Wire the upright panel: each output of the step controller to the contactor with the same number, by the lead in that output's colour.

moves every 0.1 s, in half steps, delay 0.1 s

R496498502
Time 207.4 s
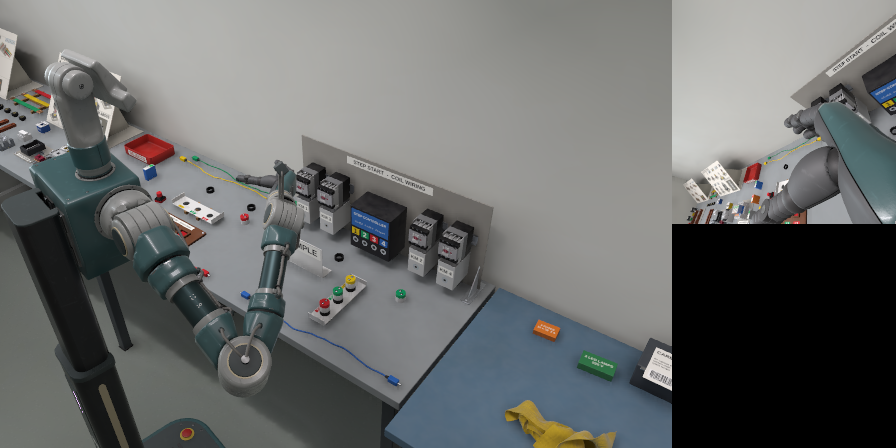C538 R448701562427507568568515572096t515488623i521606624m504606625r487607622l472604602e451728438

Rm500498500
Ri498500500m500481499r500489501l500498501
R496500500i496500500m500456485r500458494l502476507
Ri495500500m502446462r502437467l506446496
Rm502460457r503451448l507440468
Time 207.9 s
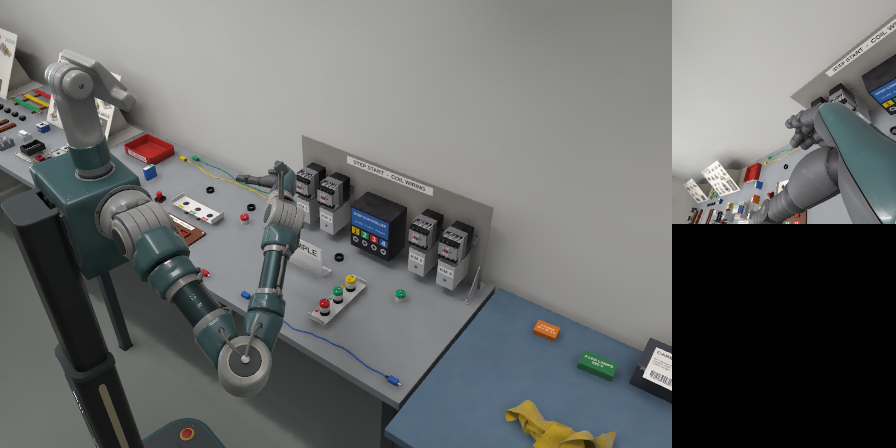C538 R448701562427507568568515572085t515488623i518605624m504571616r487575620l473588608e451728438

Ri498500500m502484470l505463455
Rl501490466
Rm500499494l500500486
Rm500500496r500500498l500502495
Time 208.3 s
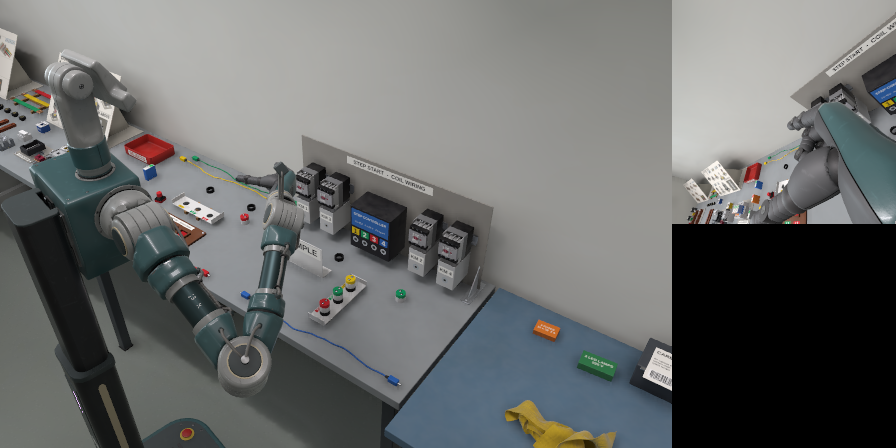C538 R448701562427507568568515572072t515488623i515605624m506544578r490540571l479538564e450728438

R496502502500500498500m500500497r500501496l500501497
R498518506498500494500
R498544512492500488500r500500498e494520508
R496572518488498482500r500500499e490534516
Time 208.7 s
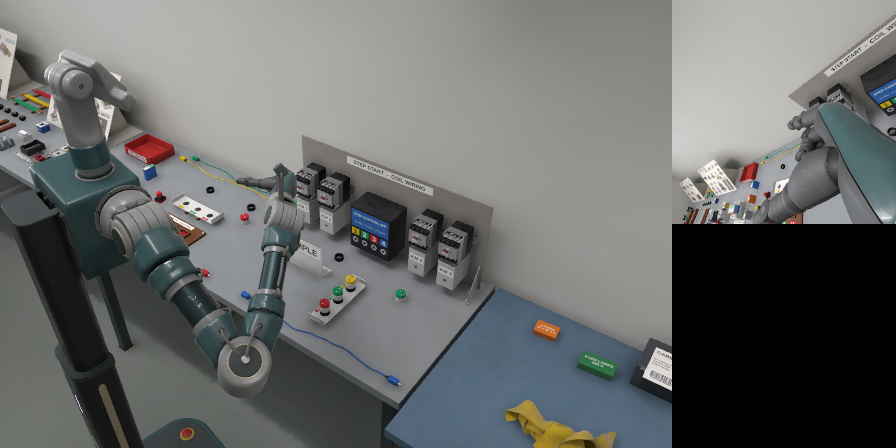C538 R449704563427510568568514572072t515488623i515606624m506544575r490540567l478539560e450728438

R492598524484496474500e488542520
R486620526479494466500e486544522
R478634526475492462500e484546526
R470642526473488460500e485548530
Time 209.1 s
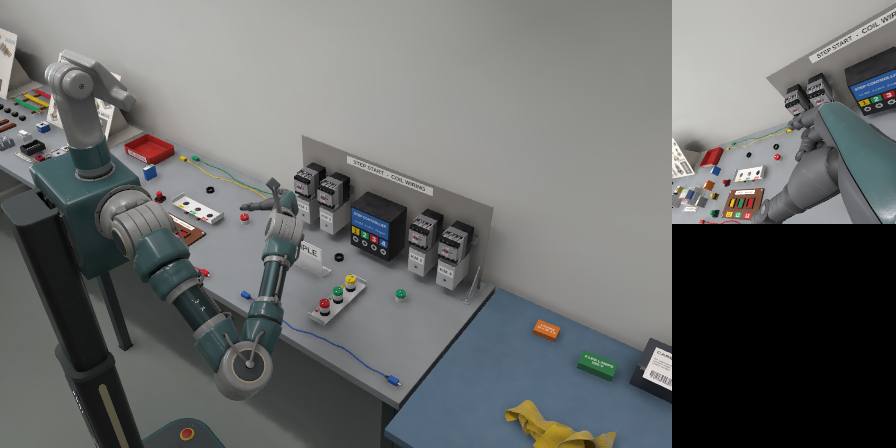C538 R447728567429534562568508573072t515488623i515606624m506544575r490540566l478539560e448736442

R460640525473484458500e483548534
R454632523473480458500e485544536
R452618519475480458500e487538534
R456600515479480462500e487532530
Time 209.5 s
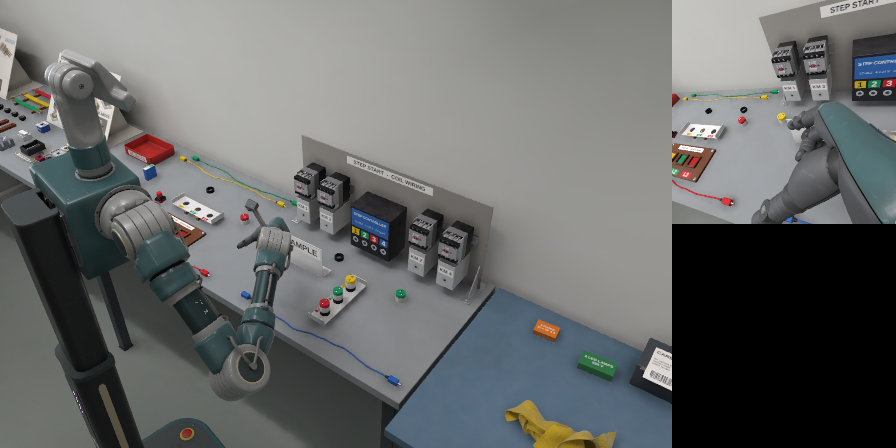C538 R437762572439567542558502581072t515488623i515606624m506544575r490540566l478539560e444750452

R462578511484482470500
R470556507488486478500
R480532504494492484500
R492512502496496492500
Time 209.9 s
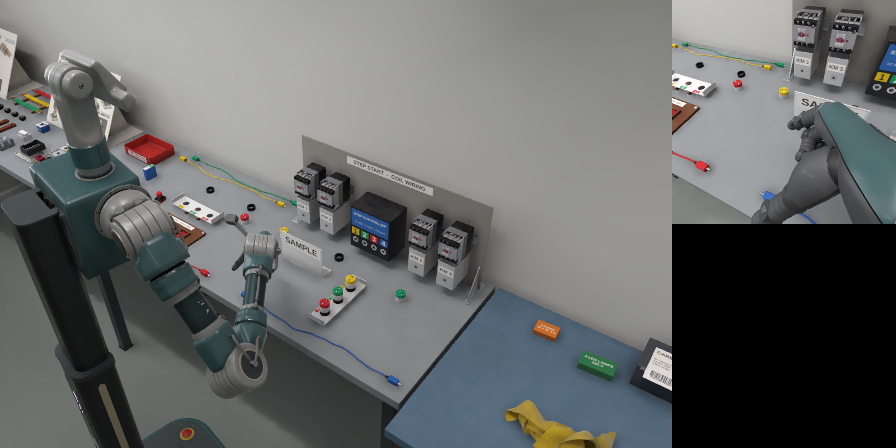C538 R432775574448580530550500587072t515488623i515606624m506544575r490540566l478539560e442753456

hold
hold
R496498500
Rt500502500i500499500
R496502500502502500500t500507502i500493502
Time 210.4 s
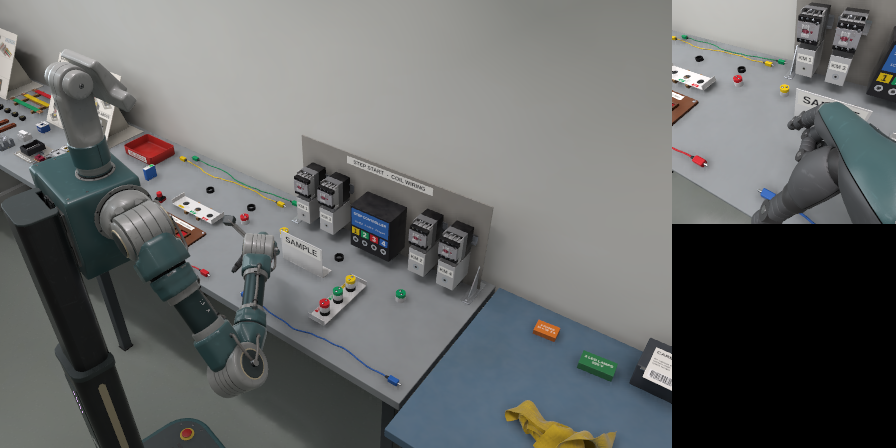C538 R432775574449581528549500587072t515488623i515605624m506544575r490540566l478539560e442754457

R494508500502504502500t500512501i500488501
R490532500500504502500t500515501i500485501
R488562500500504500500i500488500
R484584498502504502500t500510500i500488500
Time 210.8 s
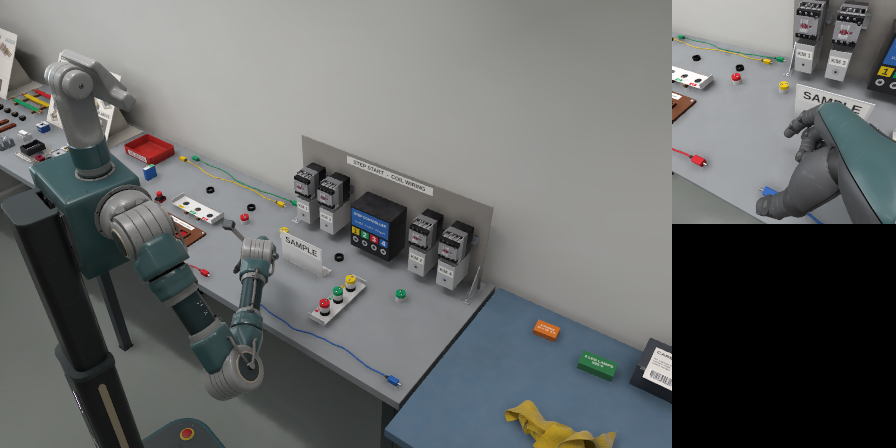C538 R431780574449580530551500586049t515503625i515590625m506544575r490540566l478539560e440755456

R482594498502506502500t500511500i500488500
R480588498502510502500t500511500i500488500
R478576496502514504500t500510500i500489500
R482558496502512504500t500509500i500495500
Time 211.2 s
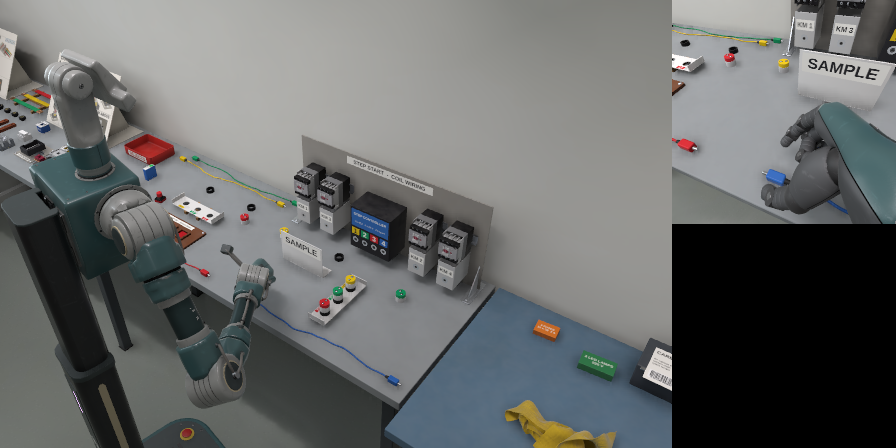C538 R427799574449579534556500583029t515515625i515575626m506544575r490540566l478539560e431759455

R490542498502508502500t500500499i500496499
R496524500t501516496i502481495m500500498r500500498l501500498
Rt500503500i499499500m500500499r500500499l501500500
Rt501513498i501490498m500500499l500500499
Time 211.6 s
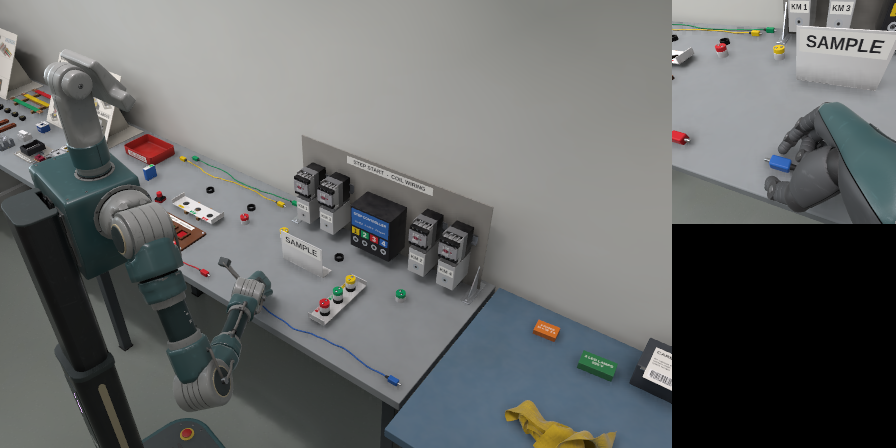C538 R425807573449577538560500580011t516526623i517561623m506544573r490540565l479539559e424761454

Rt499496501i498509502m500500501r500500501l500500501
Ri499507501
hold
Rt500497501
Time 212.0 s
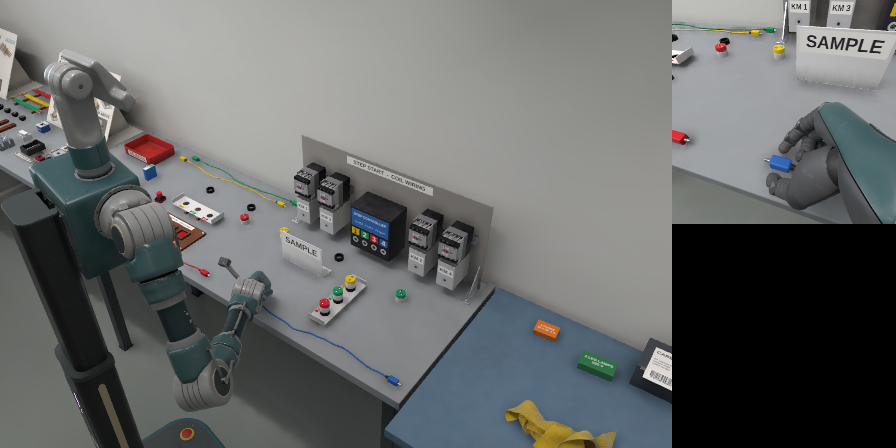C538 R425807573449578538560500580016t515525624i515569625m506544574r490540566l479539560e424761454

R496498502
hold
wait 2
R498502500
R500504502500502500500
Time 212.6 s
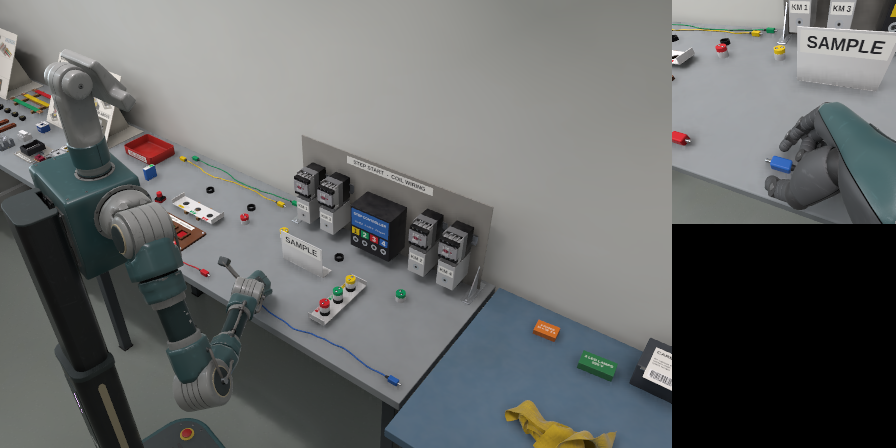C538 R425807574449577538560500580019t515523625i515570625m506544574r490540566l479539560e424762454

R502506504
R504508506
R504508506
R502508504
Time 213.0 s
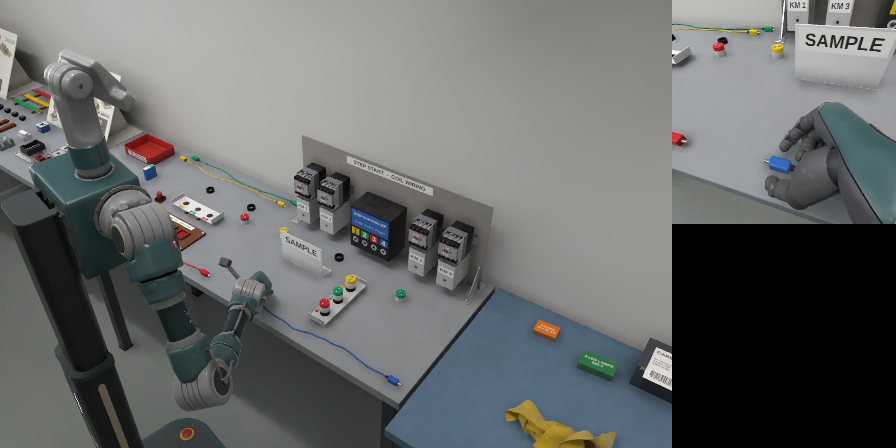C538 R426808574450577538561500580019t515523625i515570625m506544574r490540566l479539560e424762455

R502508504500502500500
R500510502
R500510502
R498510502
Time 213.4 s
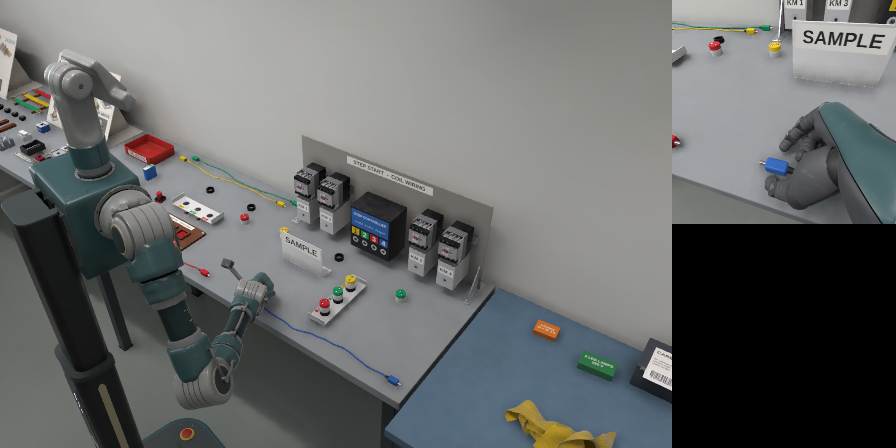C538 R427810575450577539561500579019t515523625i515570625m506544574r490540566l479539560e424763456

R498510502
R498510500
R498510500
R498512500
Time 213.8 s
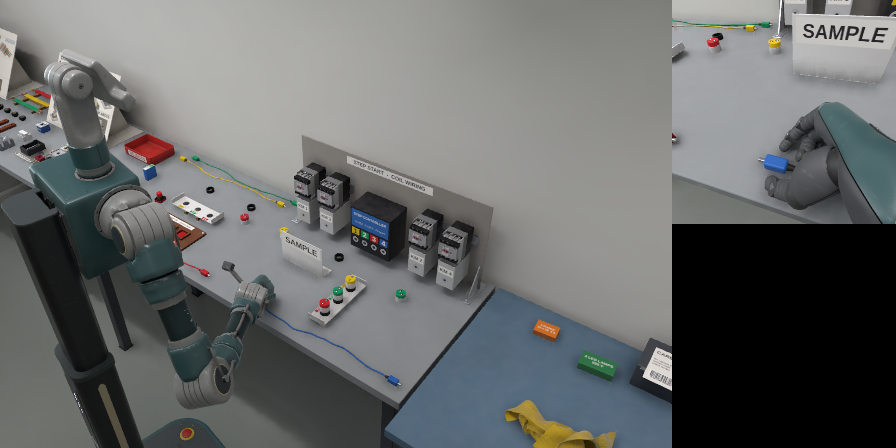C538 R427812575450577539561500579019t515523625i515570625m506544574r490540566l479539560e424763456

R498498500
hold
hold
hold
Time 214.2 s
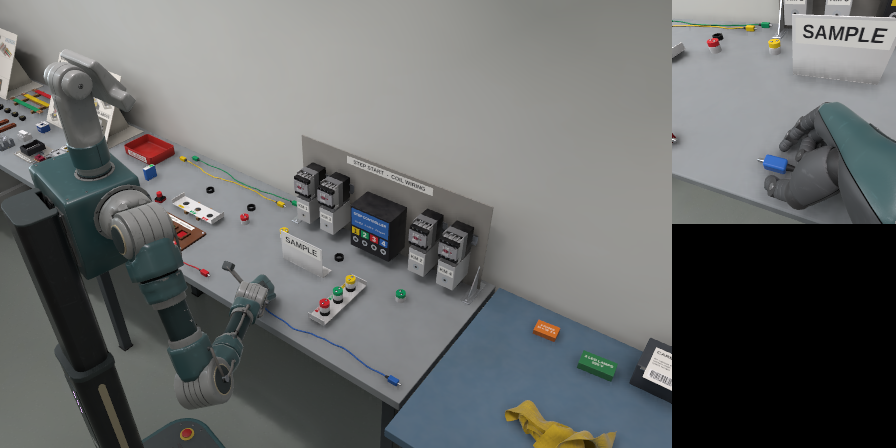C538 R427812575450577539561500579019t515523625i515570625m506544574r490540566l479539560e424763456

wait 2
R498500500t500506500i500496500
hold
Rt500506500i500496500
Rt500505500i500496500
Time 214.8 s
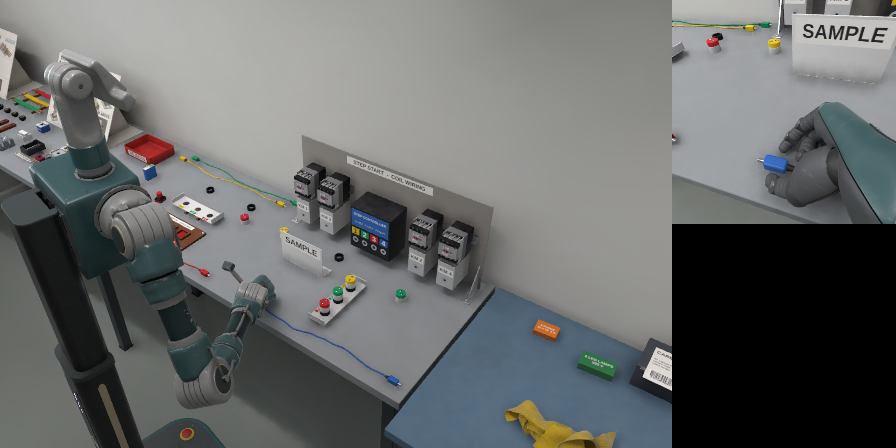C538 R427812575450577539561500579013t516527625i515568625m506544574r490540566l479539560e424763456

Rt499505500i500496500
Rt499505500i500496500
Rt499505500i500496500
Rt499506499i500496500
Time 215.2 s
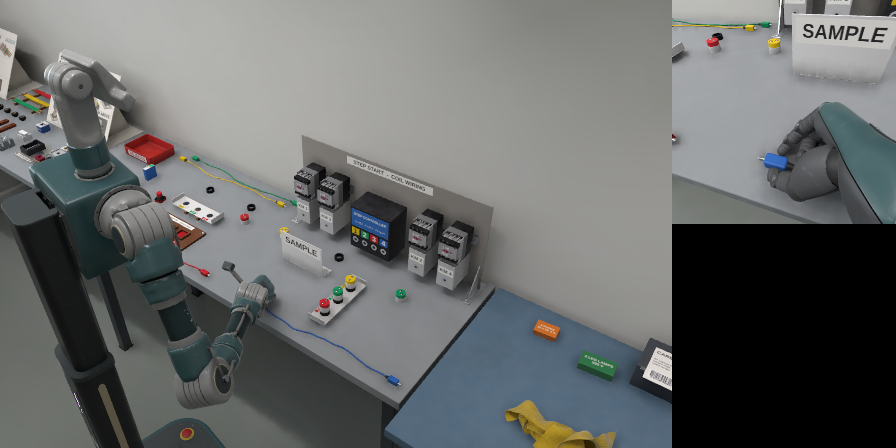C538 R427812575450577539561500579006t516533625i516563625m506544574r490540566l479539560e424763456

Rt499502499i500499500
R498500500500500498500t501512496i502488496m500500499r500500499l500500499
Rt502521492i504479492m500500497r500500497l500500497
Rt501515495i502486495l501500497
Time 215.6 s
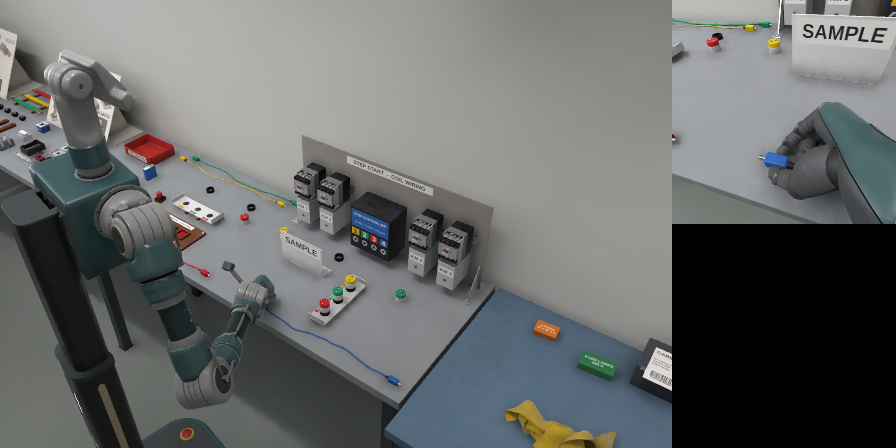C538 R427812575450578539561500579002t516535624i516562625m506544574r490540566l479539560e424763456

Rm500500497r500500497
Rm500500497r500500497l501501497
Rm500500497r500500497
hold
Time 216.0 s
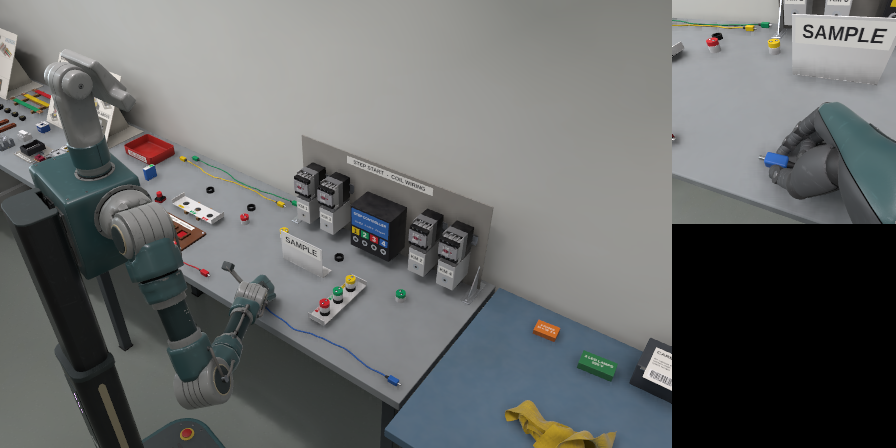C538 R427812575450578539561500579001t515536624i516561625m506544570r490540562l479540556e424763456

Rm500500497r500500497l500500498
R500490500500504500500
R504472498498510500500
R512450496498518502500m500500497r499501498l500501498
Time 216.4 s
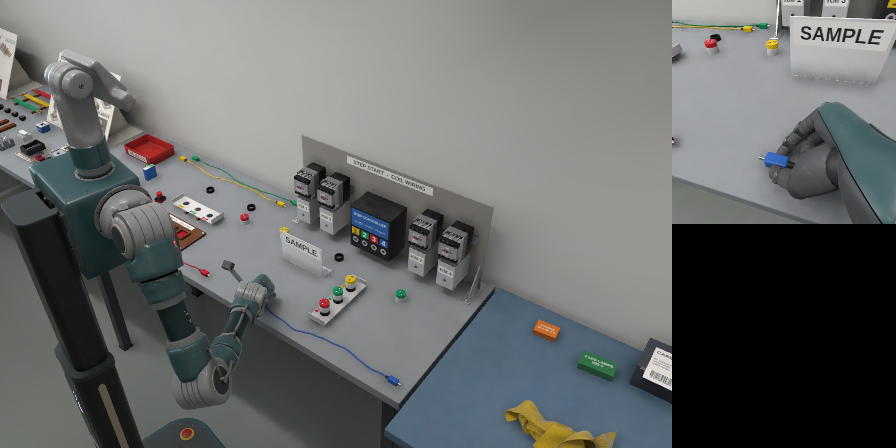C538 R428810575451578540563500578001t515536624i515561625m506544566r491540558l479540553e423763456

R522434494498524502500
R532424489498530502500
R544418487498534502500t502517494i503484494m500501498r500501499l500501499
R554418485498536502500t503520492i504481492m500501499r500502499
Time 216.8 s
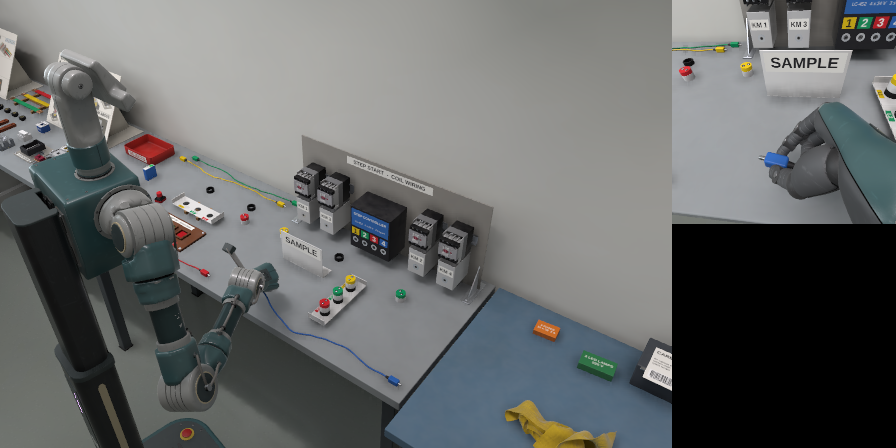C538 R434796574458577547577503564001t515536624i516561625m506544564r490541557l478541551e416764455

R562422485496538502500t503523490i504478490
R570430487498538504500t503526489i503475489
R578436489498536504500t504528487i504472487
R584444489498536502500t503527488i503473488
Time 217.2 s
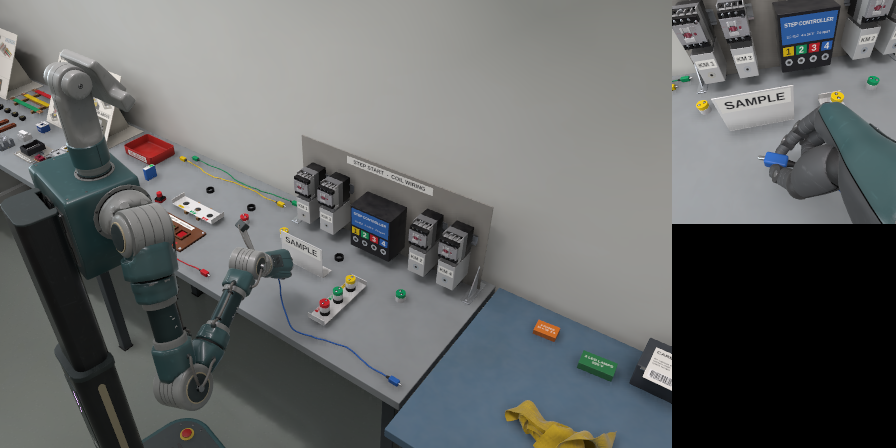C538 R450779571471577556592506540001t515537624i519560625m506545563r490543556l478542551e412767459

R588452493498536502500t504524490i502476490
R592462498498536504500t504521492i503479492
R594472504500536504500t503518493i503482493m500500499r500501499
R594484510500538502500t502513495i502487495
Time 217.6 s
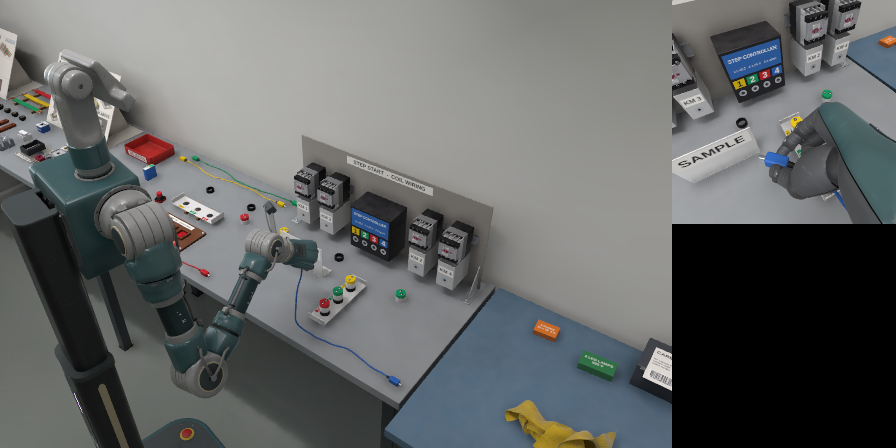C538 R471770570484577561599509514001t516537624i517561625m506545563r490543556l478542551e418770470

R592494518500538502500t502515495i501485494
R588506527502538504500t502518493i503482493
R583518533502536504500t503521492i504479492m500500501
R575532539502536502500t503525490i504476490e519496568
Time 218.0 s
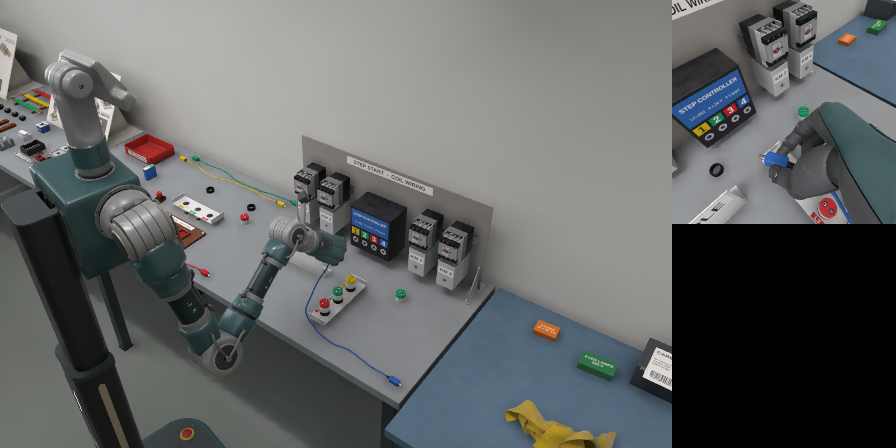C538 R492770575499576564598513486001t516536624i516561625m506545562r490543555l478542551e424771486

R567544543502538502500t504527488i505474488e529490552
R561556543502538500500t504530486i502470485e535486543
R553566545502538500500t506529486e541482537
R543568543504534500500i505471486e535480539
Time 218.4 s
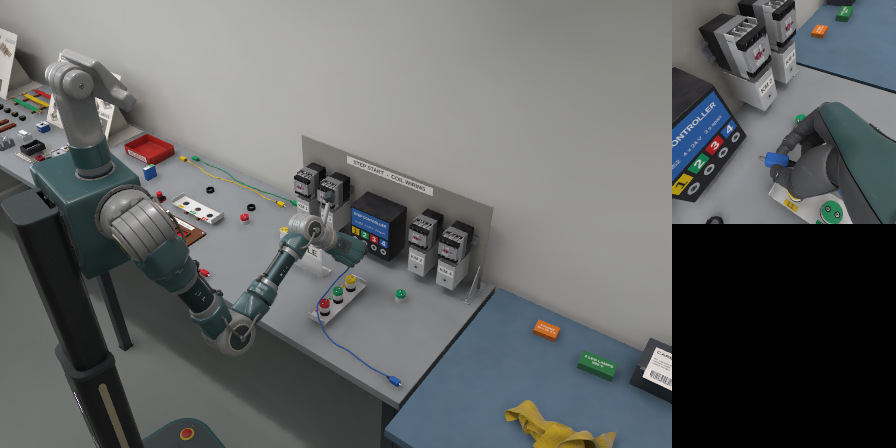C538 R508781584516576564590515460001t515537624i516561625m506545563r490543555l478542551e430770498

R533564535502530500500e529482538
R520554528502524502500e527482532
R514540520502518500500e526482522
R508526510500512500500e520486512
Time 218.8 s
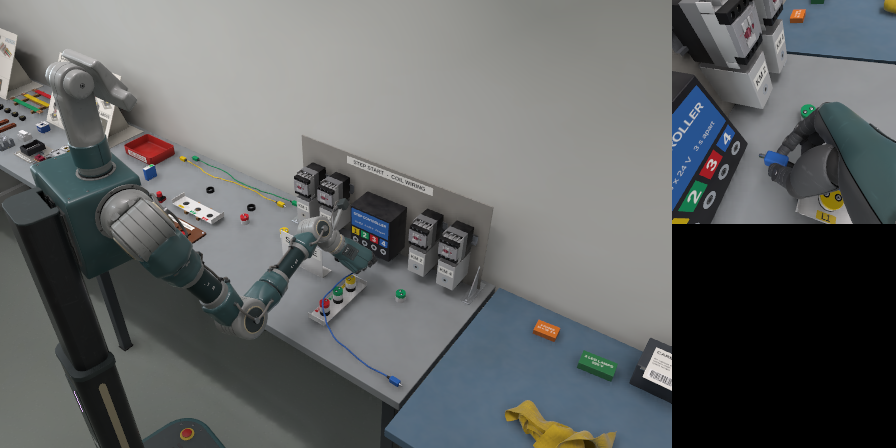C538 R515794592527575561580517443001t517537624i516561625m507545563r490543555l478542551e437766506

Rt502526488i505474488
Rt501518493i503481493m500500499
Rt500512496i502487496
hold
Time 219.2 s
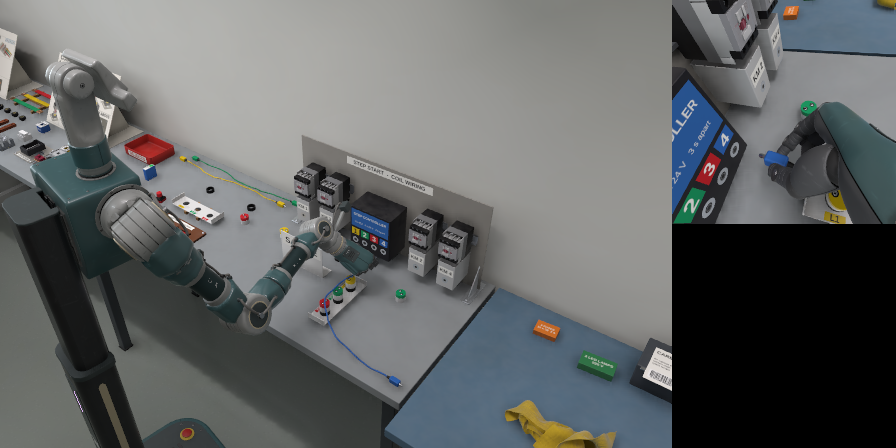C538 R516796593530575560578517440001t517537624i515561625m507545562r490543555l478542551e439764508

Ri502486495
R500500502500498500500m500500501
R502500506502496498500
R506500508502496498500
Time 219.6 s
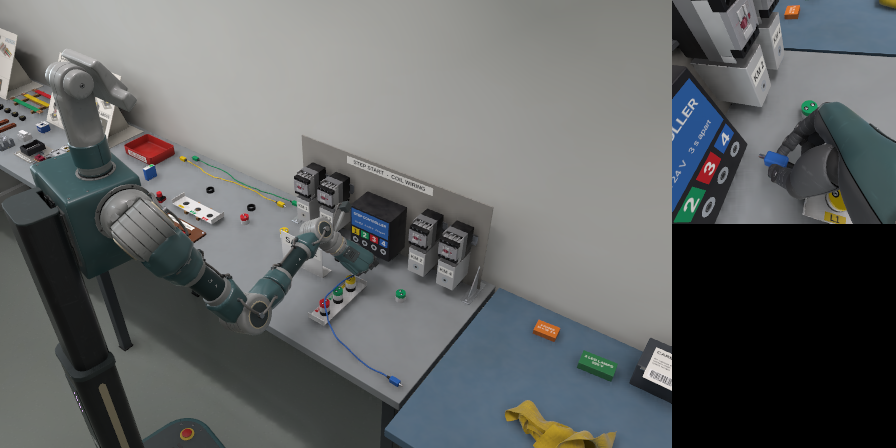C538 R516796593529575560578517440002t517536624i515561625m507545562r490543555l478542551e439764508

R506500508502496498500
R506500508502494498500
R504500506
R504500506500496500500
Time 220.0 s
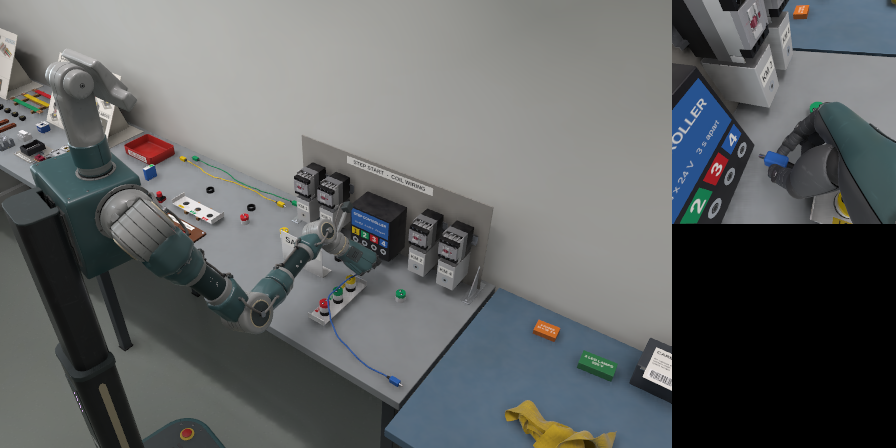C538 R518797595528573562581517444002t517536624i515561625m507545563r490543555l478542551e440763508

R504500508502494500500
R506500506502494498500
R506500506502496498500
R504500508502496498500
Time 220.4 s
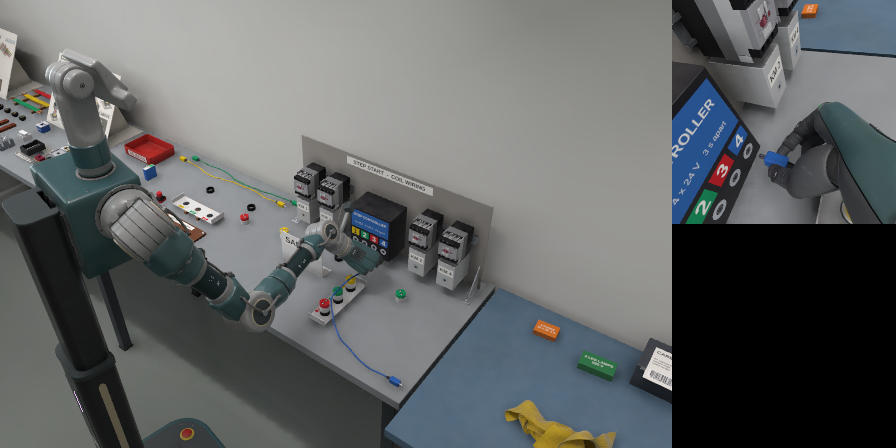C538 R520797596526573564583517447002t517536624i515561625m507545563r490543555l478542551e441763508

R504500508500496498500
R504500508500496500500
R504498508
R504498508
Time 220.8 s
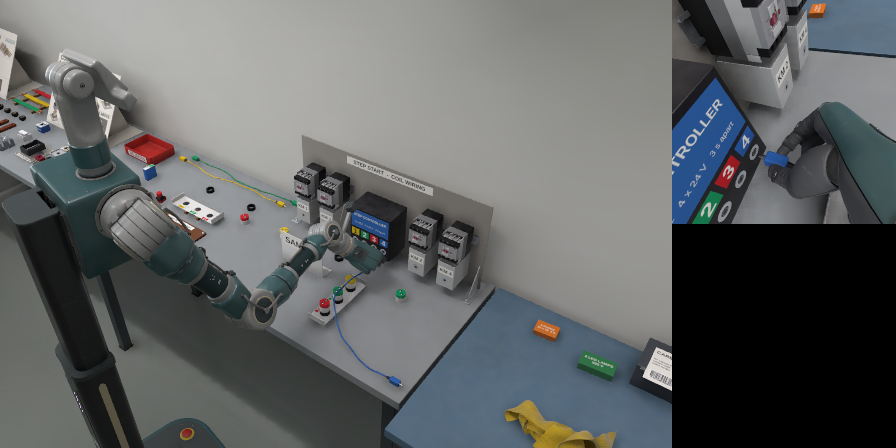C538 R521798598524572565584517449002t517536624i515561625m507545563r490543555l478542551e442762509

R502498506
R500498504
R500498506
R500498506
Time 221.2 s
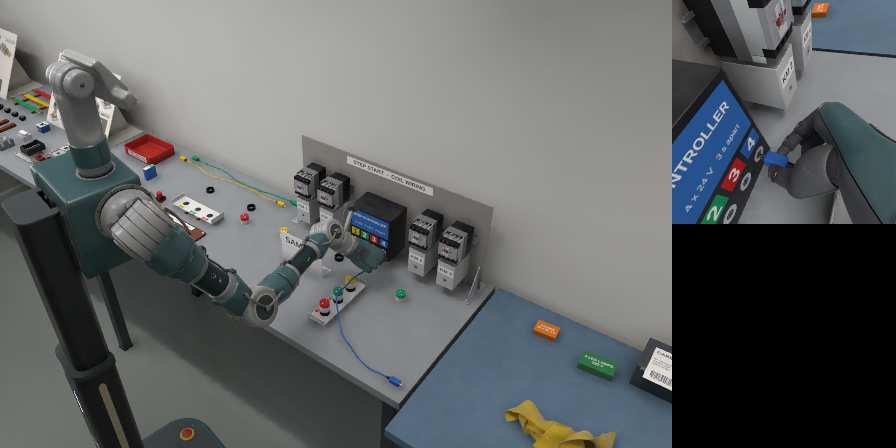C538 R522798599524572565584518449002t517536624i515561625m507545563r490543555l478542551e443761511

R500498506t499513495
R502498508t500516494i503483494
R502498508t501519493i504480492
R496498500t502522491i504477490
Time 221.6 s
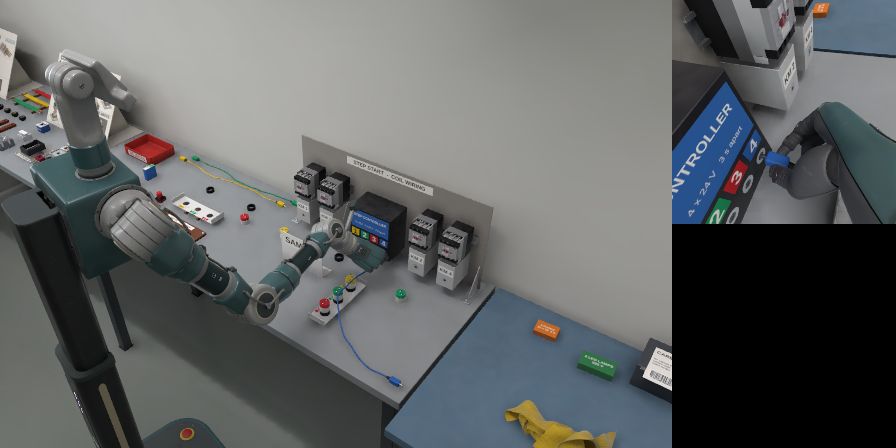C538 R523798600524572565584517449001t515537624i516561625m507545563r490543555l478542551e443760512

Rt503524490i504475489
hold
R496498502
hold
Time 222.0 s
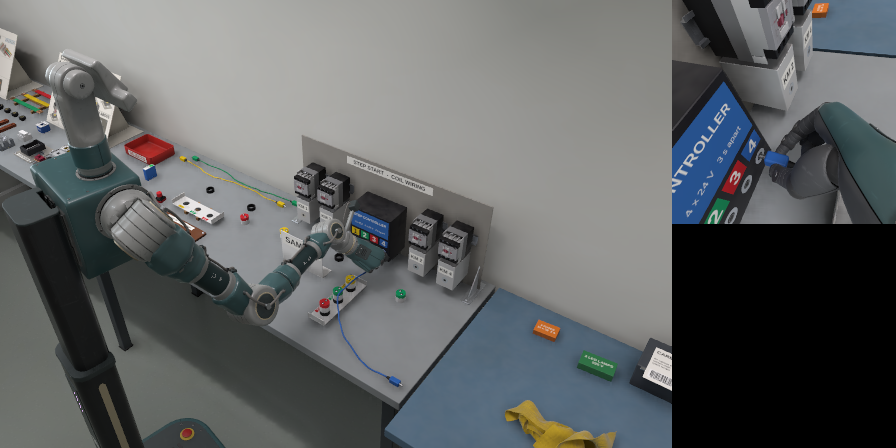C538 R523798599524572565584517449001t516537624i518561625m507545563r490543555l478542551e443761512

hold
Rt503526489i503472487
R494496508t503529487i503470485
R496496510
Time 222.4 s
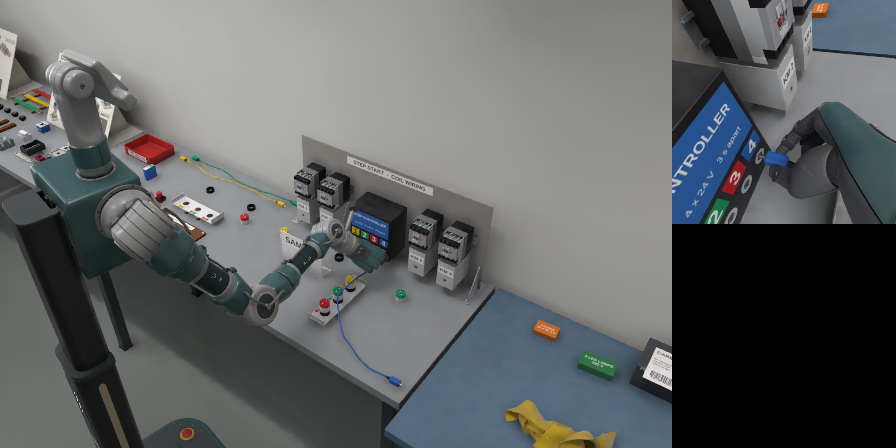C538 R523798600524572565584517449001t516537624i516561625m507545563r490543555l478542551e443761512

R498496512
R498494514e512490504
R498492514e516488502
R498492516e516488502
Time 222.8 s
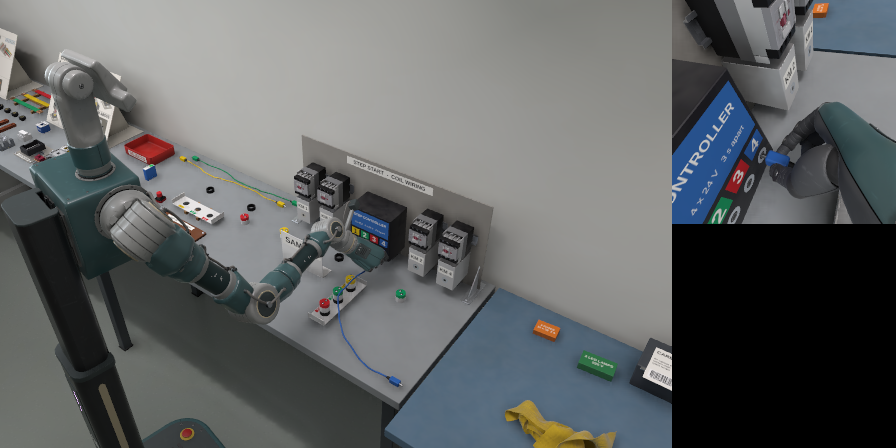C538 R523797600524573564584517448000t515538624i516561625m507545563r490543555l478542551e444760512

R496490518
R494488518502498498500
R494492518
R496500518
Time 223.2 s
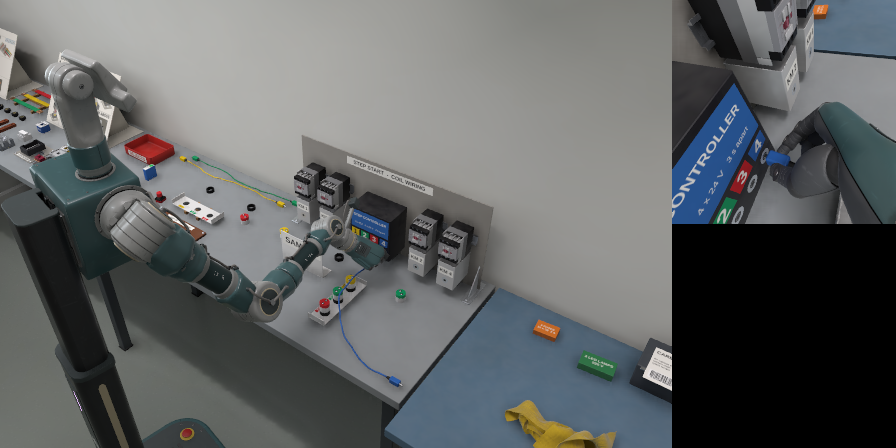C538 R523797601525573564584517448000t515538624i516562625m507545563r490543555l478542551e446759512

R500500516
R502496514
R504492514t505527487
R504488514
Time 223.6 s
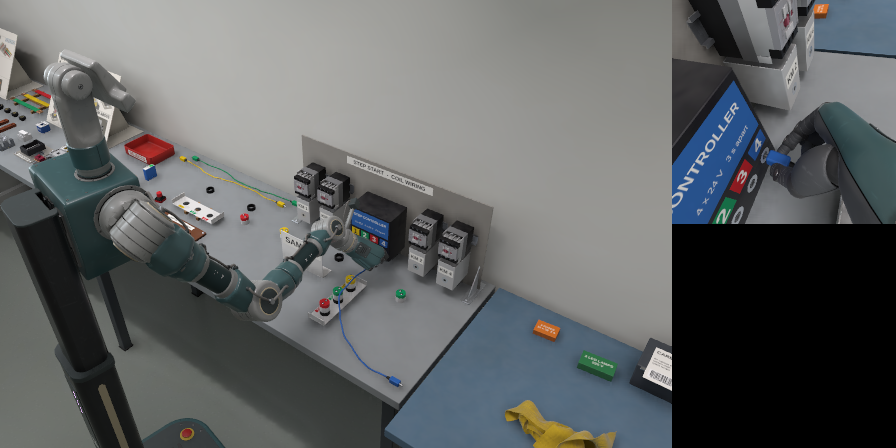C538 R523797601525573564584517448000t515538624i516562625m507545563r490543555l478542551e446758513

R502490518
R498494520
R494498520
R492498522
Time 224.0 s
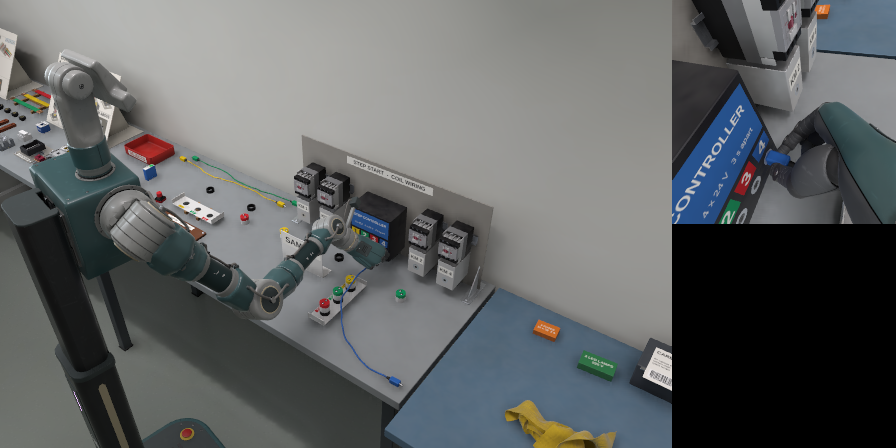C538 R523797602525573564584517448000t516538624i516562625m507545563r490543555l478542551e446758513

R492496520
R496492520
R500490518
R504492516
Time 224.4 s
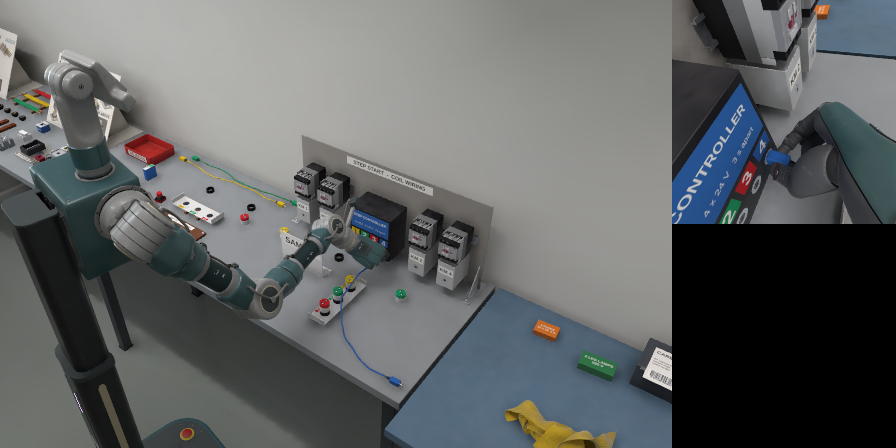C538 R523797602525573564584517448000t515539624i516562625m507545563r490543555l478542551e446758514

R504496516
R504500516t504528486
R502500518
R500496520
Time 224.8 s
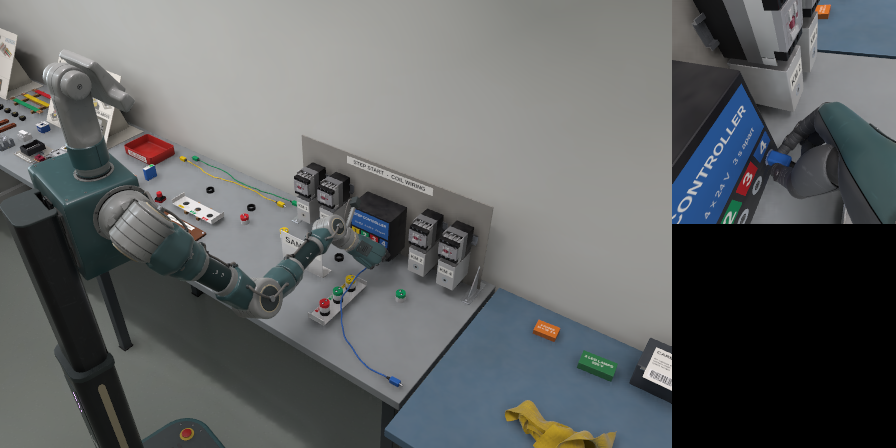C538 R524797602525573564584517448000t515538623i516562625m507545563r490543555l478542551e446758514

R500494522
hold
hold
R500496518
R496496512
